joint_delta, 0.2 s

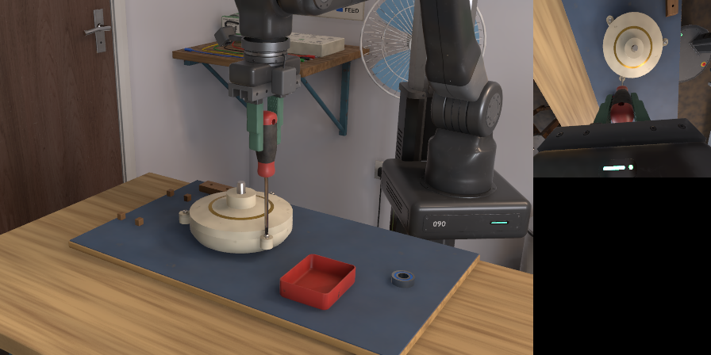R joints 42 42 52 0 87 -89, 463 -457 218, -1 0 -100, -73 69 1, 31. Torso joints 430. Camera 1434 -517 529, -93 6 -36, 6 100 1

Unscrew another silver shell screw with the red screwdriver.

R500501503501492215490
